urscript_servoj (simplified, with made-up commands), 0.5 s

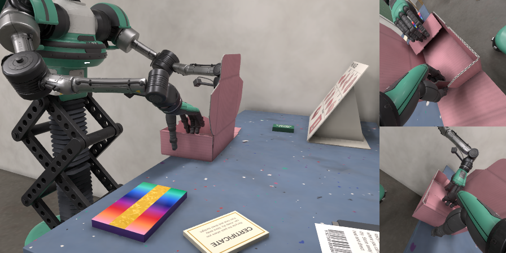R joints 52 35 -44 67 101 -74 -77, 551 -153 839, 3 23 -97, 6 97 23, 80, tips 15 1 126, 21 100 126, 4 93 125, -13 94 122, -28 105 102. L joints 60 14 -49 55 67 -73 -66, 596 71 798, 11 17 -98, -4 98 17, 13, tips 14 -42 122, 22 -58 124, 5 -83 122, -13 -89 121, -28 -74 109. Torso joints 258. Base. Camera 890 -914 1089, -37 89 -25, 92 38 1
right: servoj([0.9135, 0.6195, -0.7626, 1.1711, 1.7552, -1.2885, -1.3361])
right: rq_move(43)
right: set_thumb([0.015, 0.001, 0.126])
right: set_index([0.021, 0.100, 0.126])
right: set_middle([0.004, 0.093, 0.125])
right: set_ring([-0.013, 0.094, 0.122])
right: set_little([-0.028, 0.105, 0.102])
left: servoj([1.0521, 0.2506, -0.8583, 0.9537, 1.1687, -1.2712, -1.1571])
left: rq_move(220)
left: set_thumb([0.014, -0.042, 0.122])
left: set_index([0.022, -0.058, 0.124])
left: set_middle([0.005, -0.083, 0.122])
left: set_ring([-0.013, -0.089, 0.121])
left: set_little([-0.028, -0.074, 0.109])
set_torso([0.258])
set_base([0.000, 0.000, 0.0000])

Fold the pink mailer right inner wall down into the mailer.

right: servoj([0.9594, 0.5924, -0.8347, 1.1465, 1.6448, -1.2901, -1.2827])
right: rq_move(46)
right: set_thumb([0.015, 0.003, 0.126])
right: set_middle([0.004, 0.091, 0.125])
right: set_ring([-0.013, 0.093, 0.122])
right: set_little([-0.028, 0.104, 0.103])
left: servoj([1.0576, 0.2319, -0.8725, 0.8967, 1.1548, -1.2647, -1.1750])
left: rq_move(255)
left: set_thumb([0.015, -0.052, 0.118])
left: set_index([0.021, -0.053, 0.123])
left: set_middle([0.004, -0.089, 0.126])
set_base([0.000, 0.000, 0.0004])
